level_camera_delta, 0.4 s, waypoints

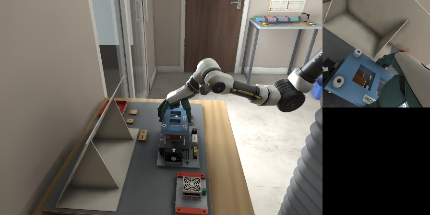R 42 505 746, -5 100 -3, -99 -5 10, 91, tips 15 -7 124, 24 100 125, 6 100 125, -10 43 56, -22 42 51. Base. Camera 1466, -1 52 85, 100 2 0

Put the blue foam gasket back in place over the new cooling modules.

R501505500500500500485t500523502i500488502m500489500r500500500l501500500 B500500500
